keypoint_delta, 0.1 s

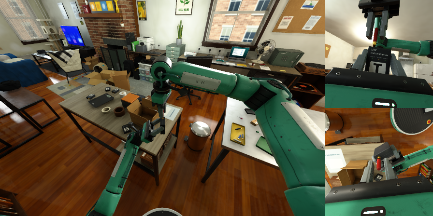R 0 347 378, 1 100 0, -36 0 -93, 25. L -5 408 362, 74 -67 -1, -1 1 -100, 54. Base. Head 0 40. Camera 709, 0 65 76, 100 0 0

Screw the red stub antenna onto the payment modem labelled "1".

R499501500500500497503500505 L500500500500500510500500491 B500500500 E501500
